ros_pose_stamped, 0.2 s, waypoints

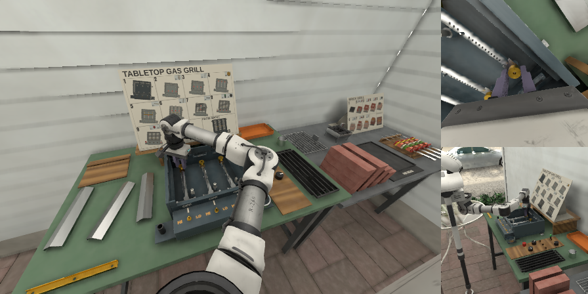R 787 -8 934, 0 0 -100, 61 79 0, 26. Base. Head -19 38. Camera 252 -28 1438, 75 -25 -62, -32 -95 0
pose: {position: {x: 0.7873, y: -0.0083, z: 0.9343}, orientation: {x: 0.324, y: 0.946, z: -0.001, w: 0.002}}
gripper: {position: 0.0258}
base: {forward: 0.0000, left: 0.0000, turn_left: 0.000}
head: {pan: -0.325, tilt: 0.664}

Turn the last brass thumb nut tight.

pose: {position: {x: 0.7871, y: -0.0077, z: 0.9341}, orientation: {x: 0.505, y: 0.863, z: -0.001, w: 0.002}}
gripper: {position: 0.0000}
base: {forward: 0.0005, left: 0.0004, turn_left: 0.000}
